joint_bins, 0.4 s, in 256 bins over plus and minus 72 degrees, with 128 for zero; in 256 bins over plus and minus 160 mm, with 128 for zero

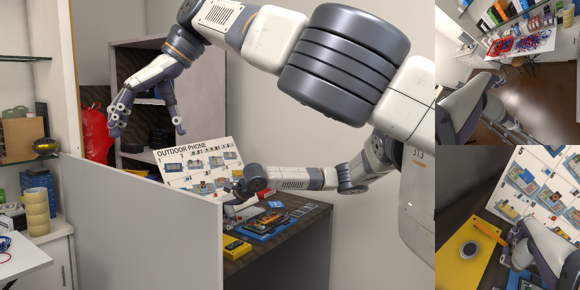R joints -12 59 10 107 33 -68 61, 477 -522 827, 11 10 -99, 72 -70 1, 7, tips 17 31 107, 18 63 108, 6 43 74, -10 41 64, -22 39 58. L joints 116 -2 -85 60 -102 89 -118, 618 -93 1225, 0 0 -100, -100 0 0, 96, tips 15 12 123, 21 -106 124, 4 -106 125, -13 -107 122, -28 -104 102. Torso joints 673. Base. Camera 498 531 1311, -1 -98 -18, -100 1 -1

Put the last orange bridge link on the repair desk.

105 128 154 140 134 122 123 18 128 128 128 128 128 128 128 128 128 128 127 129 128 128 128 128 128 128 128 128 128 128 255 128 128 128 128 128 128 128 128 128 128 128 128 128 128 128 128 128 128 128
